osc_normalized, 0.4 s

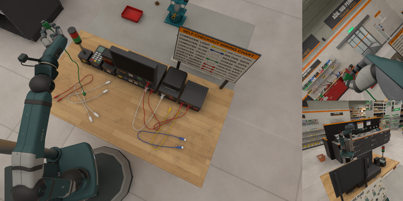R 222 542 1511, -29 96 2, 96 29 1, 6, tips 16 33 124, 15 62 125, 7 45 63. Base. Camera 470 -57 2088, 9 33 -94, 96 -26 0

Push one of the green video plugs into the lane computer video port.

[0.424, -0.345, 0.001, -0.002, 0.001, -0.246, 1.00, 0.000, 0.000, 0.000, 0.000, 0.000, 0.000, 0.000, 0.000, 0.000, 0.000, 0.000, 0.000]
